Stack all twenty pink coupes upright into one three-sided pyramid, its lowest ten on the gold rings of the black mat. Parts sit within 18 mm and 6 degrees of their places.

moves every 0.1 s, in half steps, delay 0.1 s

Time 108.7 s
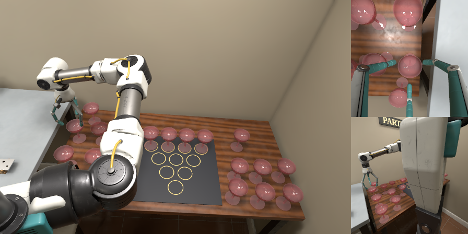C545 R389709445500600500414500551088t500450700i544525700m457525699e472612412

hold
hold
R499518497
R498540499
R498554499
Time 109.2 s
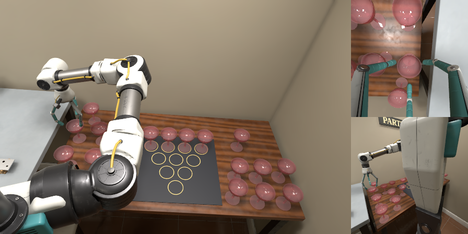C545 R389711445500600500414500551088t500450700i544525700m457525699e471614413

R498552499
R501540498e493522502
R501526498e496512501
R501516498
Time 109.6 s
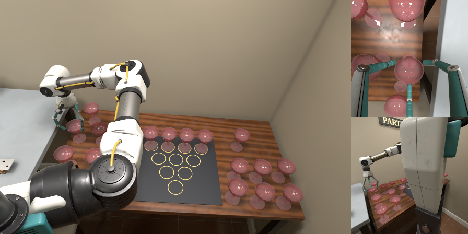C545 R388719445500600500414500551088t500450700i544525700m457525699e470618413

R499506497
hold
hold
Rt500503500i498499500m503499501
Rt500505500i496498500m504497501
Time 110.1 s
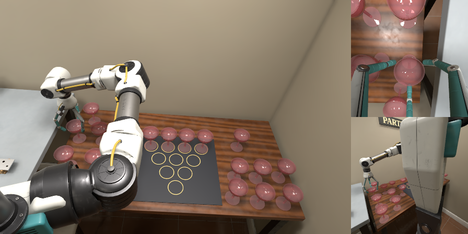C545 R388720445500600500414500551087t500450700i543525700m457525699e470618413

Rt500505500i496498500m504497500
Rt500505500i496497500m504497500
Rt500501500i499499500m501500500
Rt500504499i495497499m506497499
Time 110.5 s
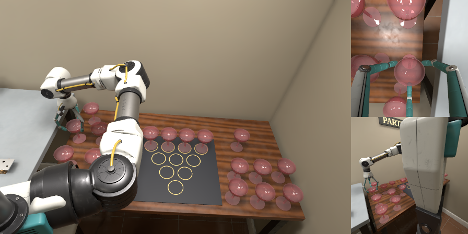C545 R388720445500600500414500551078t500455700i540523700m461522700e470618413

R499494497
R499472497t500505499i494497499
R499444496m505497500
R501406496
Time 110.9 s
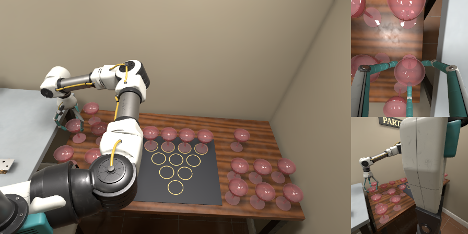C545 R388717445500600500414500551076t500456699i539523699m462522699e471617413

R508376496e519440494
R521360495e534426489
R540358489
R569376485
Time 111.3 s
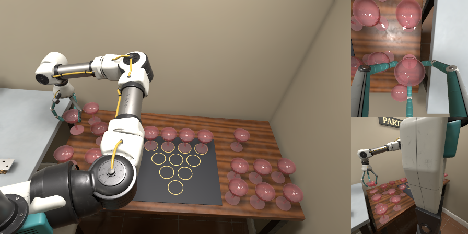C545 R391697445500600501414499551075t500456699i538523699m462522700e476606411

R597396480498500499500
R620426475e616466474
R634448472e629476466
R641468470
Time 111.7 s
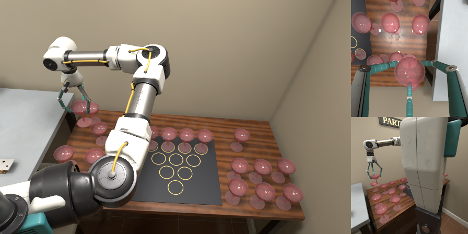C545 R409683442500600501414499551075t500456699i538523699m462522700e494599407

R645482469
R647492470
R647498470
R645500469e629524432
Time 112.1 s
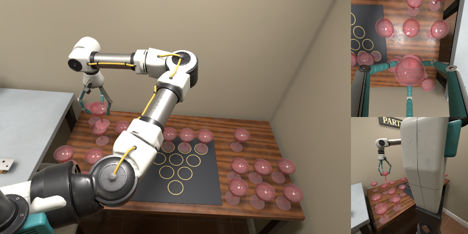C545 R432681438499600500414499551075t500456699i538523699m462522700e516601399

R645502469e623526425
R645504469e619530417
R646506467
R646508467t500503500i495496500m506496499
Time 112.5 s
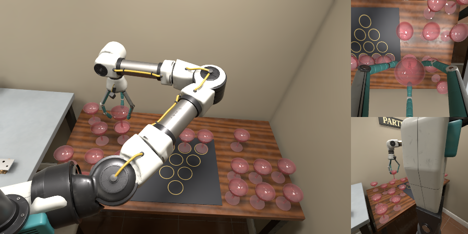C545 R456682433499600500414499551075t500456699i538523699m462522700e536605387

R645508469
R645508469
R647508470
R647508470
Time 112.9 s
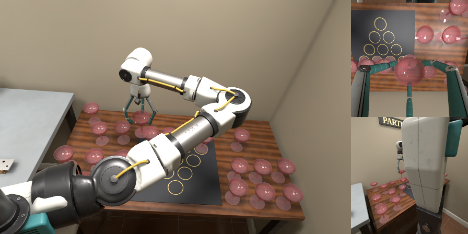C545 R483684429499600500414499551075t500455699i539522700m463521700e551614371

R647508470
R645508469
R645508469
R645508469e537556397
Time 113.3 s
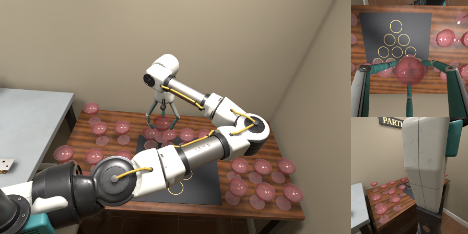C545 R504686425499600500414499551075t500455699i539522700m463521700e561623353

R647506470e531554401
R645508469e522556410
R638506471e516548419
R616506474t500504500i494497499m504496499
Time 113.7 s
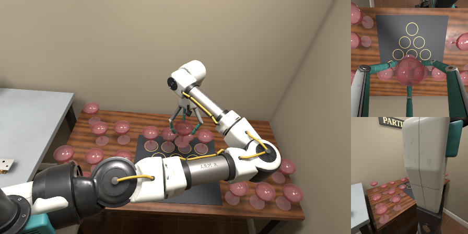C545 R528688421499600500414499551075t500455699i539522700m463521700e566632338

R590504479
R560500486
R535498491
hold
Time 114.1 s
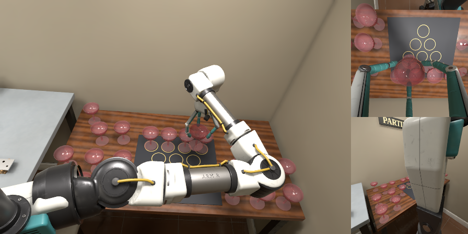C545 R540689418500600500414500551075t500455700i538522699m462521699e567635332

R506496496
hold
hold
hold
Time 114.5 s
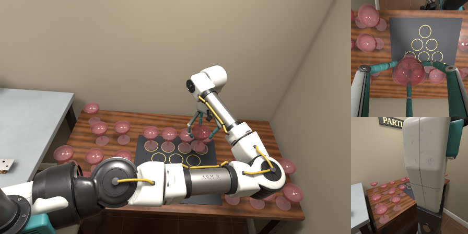C545 R541689418500600500414500551075t500455700i538522699m462521699e567635332

Ri496497499m506498499
R496508499
R496528499
R498560499
R499592497e501510485
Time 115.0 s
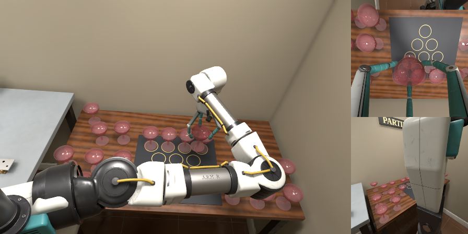C545 R541693418500600500414500551075t500455700i539522699m463522699e567635331

R499610497m504496500
R499616496
R499602496
R499580496
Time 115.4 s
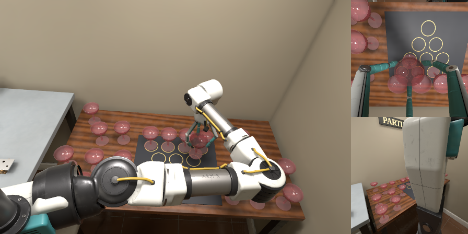C545 R541711418500600499414500551076t500455700i539522699m462521700e567635330

R499554497
R497532497
R499516497
hold
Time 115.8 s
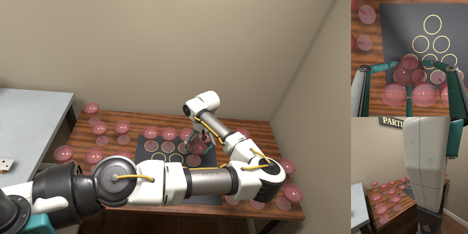C545 R541718418500600500414500551075t500455700i539522699m462521700e567634330

hold
hold
R497498497t500503500i496497500m504498499
Rt500501500i499499500m501499500
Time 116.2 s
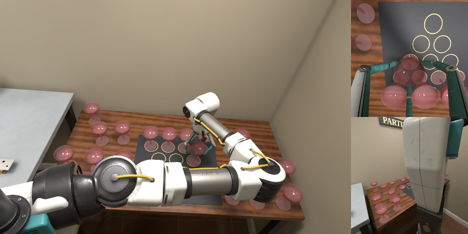C545 R541719418500600500414500551076t500455700i539522699m462521699e567634330

Rt500499500i501500500m499500500
Rt500499500i501501500m499501500
R499492497t500498500i502501500m498501500
R499482497t500497500i502502500m498502500e499510496
R499466497t500495500i504502500m495503500
R496448499t500497500m496503500
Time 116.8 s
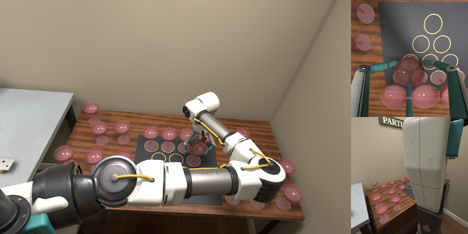C545 R541718418500600500414500551082t500452700i541524699m459523700e567635330

R486418503
R468394512
R435400526
R403424539
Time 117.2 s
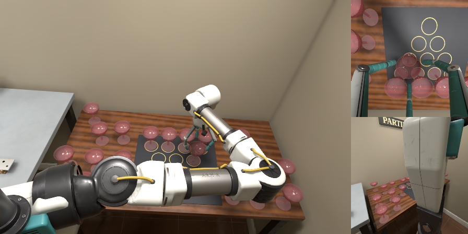C545 R538705420500600500414500551088t500450700i544525699m456525700e567634333

R378458550
R366484554
R363502555
R361510554
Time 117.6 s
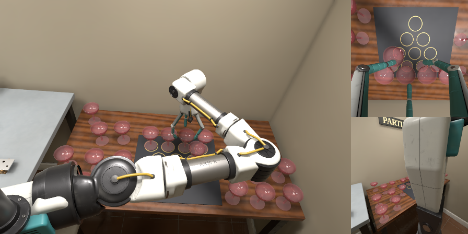C545 R520699428501600500414501551088t500450700i544525699m456525700e563626349

R361514554
R361514556
R361516556e430454613
R361516556e422454610
